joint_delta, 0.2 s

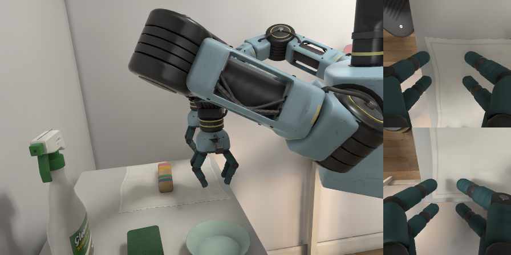R joints 119 16 -126 86 122 -69 16, 502 -69 50, 0 0 -100, 78 62 0, 23, tips 19 -20 131, 19 19 131, -19 19 131, -19 -19 131. L joints 127 35 -122 124 -69 67 115, 366 103 50, 0 0 -100, 78 62 0, 42, tips 19 29 131, 19 -29 131, -19 -29 131, -19 30 131. Torso joints 561. Base. Camera 37 694 399, 52 -80 -29, -85 -53 -7

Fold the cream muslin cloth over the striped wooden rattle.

R489500495506489514506499t500501500i500500500m500500500r500500500 L488493490504481484511490t500495500i500505500m500504500r500494499 B500500500
